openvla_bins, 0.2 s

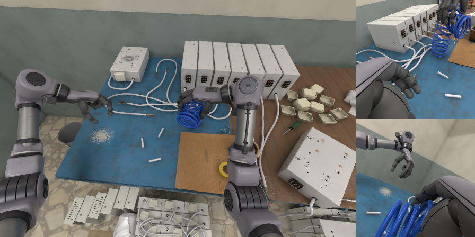R 46 -24 596, -44 57 70, -85 -52 -12, 71, tips 15 5 125, 24 88 126, 5 95 125, -15 89 122, -36 87 109. L -298 -9 617, 30 78 55, -71 57 -41, 44, tips 15 -18 124, 23 -76 126, 5 -76 125, -11 -40 66, -27 -38 60. Base. Head 6 54. Camera 647, 0 -58 -81

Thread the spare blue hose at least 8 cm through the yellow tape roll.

130 115 118 127 129 128 150 128 128 128 128 128 128 128 128 128 128 128 128 128 128 128 143 130 133 127 128 129 124 128 130 128 128 126 128 128 126 128 128 128 128 128 128 128 128 128 128 128 128
